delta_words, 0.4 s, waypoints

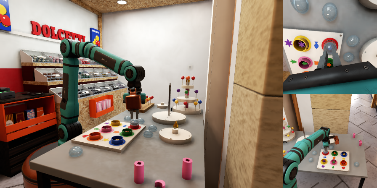R -33 247 832, 0 100 0, 100 0 -5, 16. Camera 1101, 0 15 99, 100 -1 0

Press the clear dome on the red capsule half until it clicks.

R down 15 near 1
